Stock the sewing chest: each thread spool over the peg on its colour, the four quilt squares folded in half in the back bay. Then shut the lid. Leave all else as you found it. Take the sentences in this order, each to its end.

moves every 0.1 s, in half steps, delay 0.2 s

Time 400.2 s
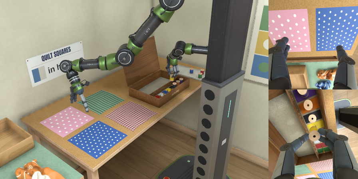C528 R560705679500600501559501420022t500481645i512521647m488520646e652640638 L412699577500600500567500426126t500575645i512426647m488426647e484625579

hold
hold
R503510499498500499500
R502524501
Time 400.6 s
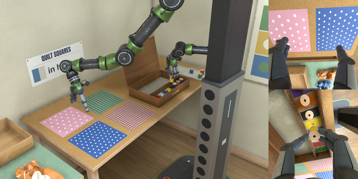C528 R559705678500600500560500420022t500481645i512521647m488520646e652640638 L412699577500600500567500426126t500575645i512426647m488426647e484625579

R501544503497500498500
R499558504497500498500
R499558504
R501548503497500498500
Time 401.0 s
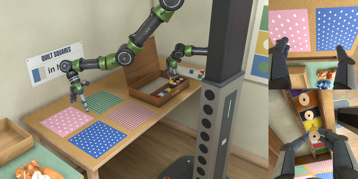C528 R559710678501600499560499420022t500481645i512521647m488520646e651641638 L412699577500600500567500426126t500575645i512426647m488426647e484625579

R502530501
hold
R504506501
hold
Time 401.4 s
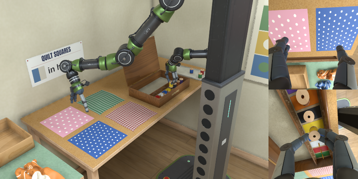C528 R559717678502600497560497420022t500481645i512521647m488520646e648642638 L412699577500600500567500426126t500575645i512426647m488426647e484625579

hold
hold
R502500501t500509498
R503502502
R503506502
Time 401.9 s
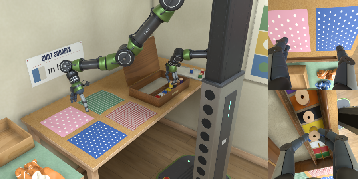C528 R559718678502600497560497420022t500481645i512521647m488520646e648642638 L412699577500600500567500426126t500575645i512426647m488426647e484625579

R503508502
R502510501
R503510499
R503512499
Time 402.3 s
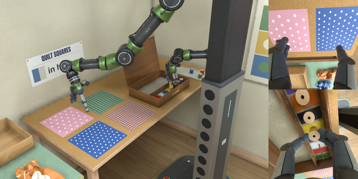C528 R559719679502600497560496420022t500481646i512521647m488520646e648642638 L412699577500600500567500426126t500575645i512426647m488426647e484625579

R503510499
R503508499
hold
hold
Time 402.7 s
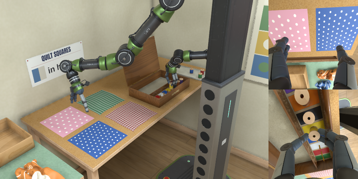C528 R559721679502600497560496420022t500481646i512521647m488520646e647642638 L412699577500600500567500426126t500575645i512426647m488426647e484625579

hold
R502504501
R502510501
R502514501
R503516499
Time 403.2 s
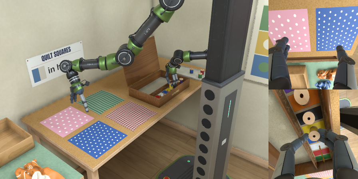C528 R559721679502600497560497420022t500481646i512521647m488520646e647642638 L412699577500600500567500426126t500575645i512426647m488426647e484625579

R503514499
R503514499
R503510499
hold
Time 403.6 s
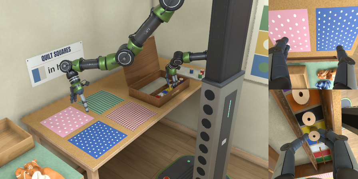C528 R559724679502600497560497420022t500481646i512521647m488520646e647642639 L412699577500600500567500426126t500575645i512426647m488426647e484625579

hold
hold
R503500499t500508498i500492498m500495499
Rt500503499i500497499m500498499
Rt500499500i500501500m500501500
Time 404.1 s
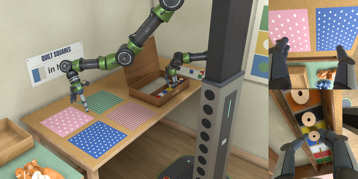C528 R559725679502600497560497420022t500481646i512521647m488520646e646642639 L412699577500600500567500426126t500575645i512426647m488426647e484625579

Rt500498500i500502500m500502500
Rt500497500i500503500m500503500
Rt500496500i500504500m500504500
Rt500496500i500503500m500503500
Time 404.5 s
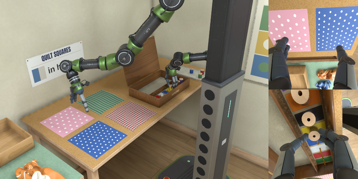C528 R559725679502600497560497420026t500479646i512522647m488522646e646642639 L412699577500600500567500426126t500575645i512426647m488426647e484625579

Ri500501500m500501500
hold
Ri500499500
hold
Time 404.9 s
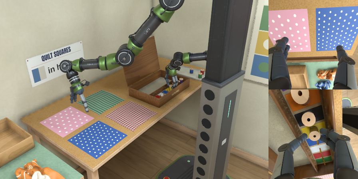C528 R559725679502600497560497420033t500475646i512525647m488525646e646642639 L412699577500600500567500426126t500575645i512426647m488426647e484625579

hold
R503478499
R503456499
R503438502502502501500
R507436505502506501500
R514448515502514501500
R524462529500522500500
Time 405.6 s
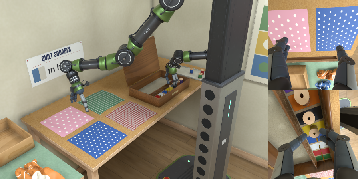C528 R559720679502600497560497420033t500475646i512525647m488525646e648642638 L412699577500600500567500426126t500575645i512426647m488426647e484625579

R537474549500526500500
R547482569503528499500
R559486587503530499500
R569488598503530499500
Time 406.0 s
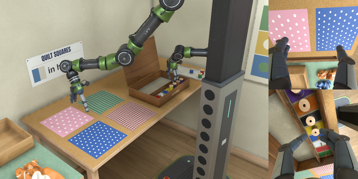C528 R562712683501600498552497415033t500475646i512525647m488525646e649641636 L412699577500600500567500426126t500575645i512426647m488426647e484625579

R578488609502530501500
R582490617503528502500
R584492621504528501500
R584494621504528501500
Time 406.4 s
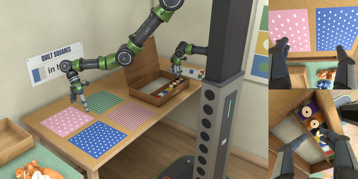C528 R571710697501600498538498407033t500475646i512525647m488525646e645641630 L412699577500600500567500426126t500575645i512426647m488426647e484625579

R582496617503530499500
R580498613503530499500
R576500605503530499500
R570504599503528499500
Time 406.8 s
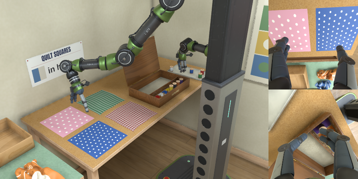C528 R584709717500600499522499403033t500475646i512525647m488525646e636643628 L412699577500600500567500426126t500575645i512426647m488426647e484625579

R567510594501528498500
R565516593501528498500
R564522590501528498500
R564528590501528498500
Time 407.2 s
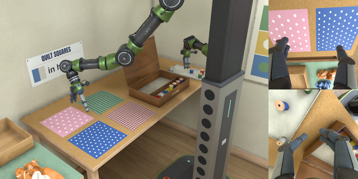C528 R595710733499600500506500400033t500475646i512525647m488525646e628644636 L412699577500600500567500426126t500575645i512426647m488426647e484625579

R564534590500528500500
R563536589500528500500
R555532576500524500500
R544526559501520498500
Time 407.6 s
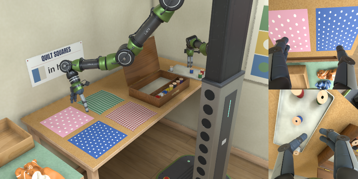C528 R605714748500600500491500400033t500475646i512525647m488525646e624645647 L412699577500600500567500426126t500575645i512426647m488426647e484625579

R528516536
hold
hold
hold
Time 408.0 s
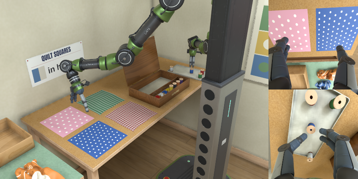C528 R613719758500600499479499402033t500475646i512525647m488525646e622645658 L412699577500600500567500426126t500575645i512426647m488426647e484625579

hold
hold
R501506498t500495500i500505500m500505501
R503512499
